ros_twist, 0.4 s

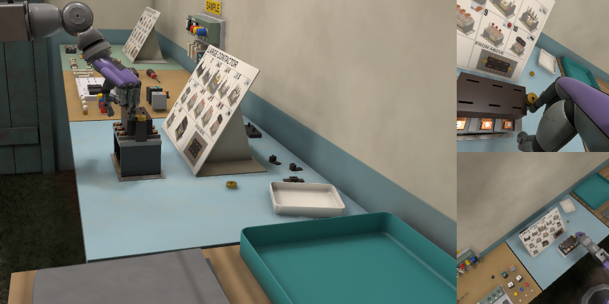R 633 209 157, -7 1 -100, 99 -12 -7, 19, tips 15 18 121, 15 70 123, 6 36 86, -9 31 79, -18 32 70. Base. Camera 958 -906 479, -6 94 -34, 99 8 5

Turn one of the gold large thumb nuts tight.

twist: {linear: {x: -0.004, y: 0.024, z: -0.001}, angular: {x: 0.00, y: 0.00, z: 0.00}}
gripper: {position: 0.023}
thumb: {thumb_x: 0.000, thumb_y: 0.000, thumb_z: 0.000}
index: {index_x: 0.000, index_y: 0.014, index_z: 0.000}
middle: {middle_x: 0.000, middle_y: 0.000, middle_z: 0.000}
ring: {ring_x: 0.000, ring_y: 0.000, ring_z: 0.000}
little: {little_x: 0.000, little_y: 0.000, little_z: 0.000}
cmd_vel: {linear: {x: 0.000, y: 0.000}, angular: {z: 0.000}}
